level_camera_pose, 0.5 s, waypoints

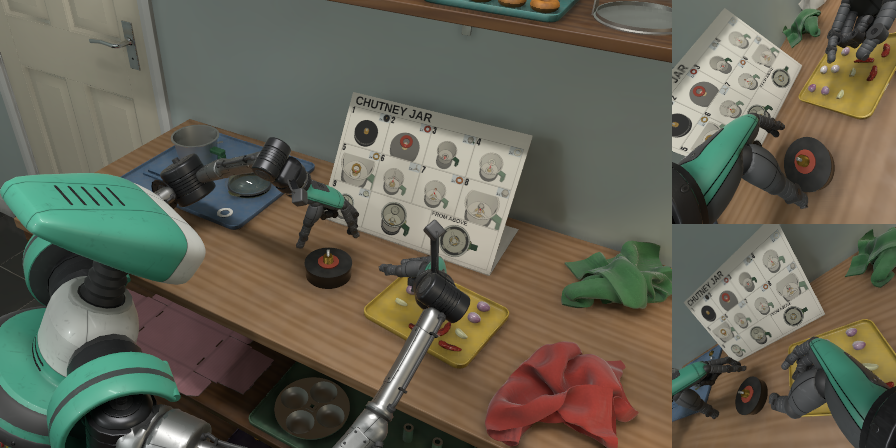R 108 753 916, -66 41 63, 75 28 60, 25, tips 15 19 124, 15 75 125, 7 43 74, -10 40 66, -21 39 60. L -20 782 1045, -1 100 0, -93 -1 -37, 96, tips 15 12 123, 24 -105 124, 6 -100 126, -10 -41 66, -21 -39 60. Base. Camera 878, 0 58 81, 100 0 0
R527688479434541563575528560025t500500500i500500500m500500500r500500500l500500500 L495696511499600500407499463096t500500500i500500500m500500500r500500500l500500500 B500500500

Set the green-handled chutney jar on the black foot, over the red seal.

R527688479434541563575528560026l500501499 L490695519498600499407498463095t499495502i500502500m500496499
